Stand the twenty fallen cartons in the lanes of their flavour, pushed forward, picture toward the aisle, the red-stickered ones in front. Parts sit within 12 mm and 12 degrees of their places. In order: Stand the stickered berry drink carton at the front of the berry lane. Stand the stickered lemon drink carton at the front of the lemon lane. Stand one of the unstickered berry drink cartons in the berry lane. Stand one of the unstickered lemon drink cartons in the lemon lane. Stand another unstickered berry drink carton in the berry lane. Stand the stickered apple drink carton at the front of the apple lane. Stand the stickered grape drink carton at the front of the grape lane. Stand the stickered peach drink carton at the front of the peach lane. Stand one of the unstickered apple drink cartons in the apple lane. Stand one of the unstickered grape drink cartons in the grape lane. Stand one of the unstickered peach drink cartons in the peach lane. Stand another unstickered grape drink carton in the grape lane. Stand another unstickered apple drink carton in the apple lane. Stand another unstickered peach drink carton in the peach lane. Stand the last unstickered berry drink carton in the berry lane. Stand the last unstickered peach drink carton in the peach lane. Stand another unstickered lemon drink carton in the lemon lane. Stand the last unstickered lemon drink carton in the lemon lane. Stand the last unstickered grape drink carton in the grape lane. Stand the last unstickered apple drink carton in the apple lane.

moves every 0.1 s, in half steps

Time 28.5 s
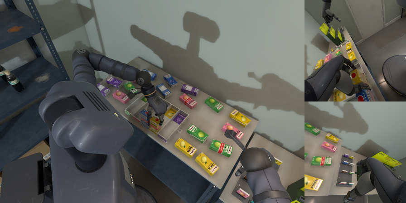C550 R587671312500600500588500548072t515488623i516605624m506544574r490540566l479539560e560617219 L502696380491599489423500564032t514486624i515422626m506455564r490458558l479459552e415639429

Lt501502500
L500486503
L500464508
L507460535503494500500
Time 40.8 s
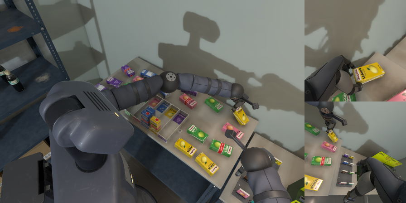C550 R587671312500600500588500548072t515488623i516605624m506544574r490540566l479539560e560616219 L614702405500600500422500437027t515483624i515426626m506457567r490459559l479460554e515641391

L475388497500516500500m500499498r499499498l500499498e465424555
L449406498500524500500
L419446494500532500500
L401476489497538500500
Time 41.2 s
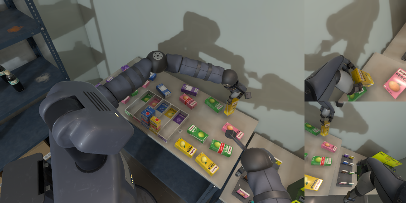C550 R587671312500600500588500548072t515488623i516605624m506544574r490540566l479539560e560616219 L601686403501600501411501454027t515483624i515426626m506456565r490459558l479459552e503627407

L385490488497544500500e392478593
L373494487499550501500e383486584
L367498484499554501500e380500573
L366500483499558501500e379508560
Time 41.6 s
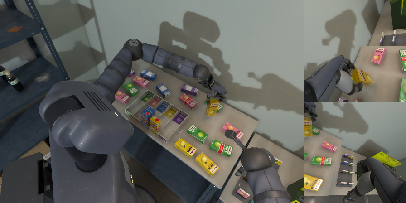C550 R587671312500600500588500548072t515488623i516605624m506544574r490540566l479539560e560616219 L574685400501600500401501490027t515483624i515426626m506456565r490459558l479459552e478624425

L366502486499558501500
L366502486499558501500
L367502484499558501500
L367504484499556501500
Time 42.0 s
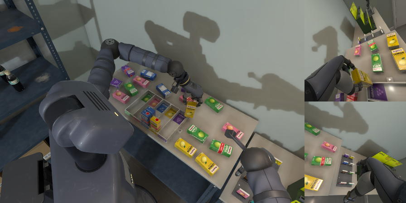C550 R587671313500600500588500548072t515488623i516605624m506544574r490540566l479539560e560616219 L544685396501600500405501532027t515483624i515426626m506456565r490459558l479459552e451628433

L370504484499552501500
L375504484499548501500
L391504482499540501500
L409504484499530501500
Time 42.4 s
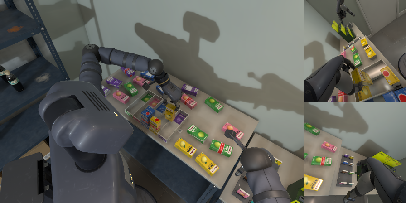C550 R587671313500600500588500548072t515488623i516605624m506544574r490540566l479539560e560616219 L519686393501600500420501560027t516483624i515426626m506456565r490459558l479459552e428635433

L432506484500518503500
L450506485
L473502490
hold
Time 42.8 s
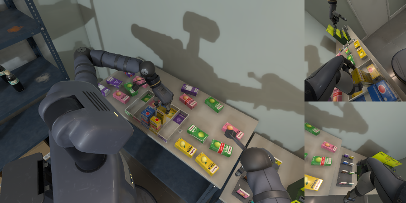C550 R587671312500600500588500548072t515488623i516605624m506544574r490540566l479539560e560616219 L510687390500600500423500564027t516483624i515426626m506456565r490459558l479459552e418637430

hold
L500500500
hold
L499508499499500501500
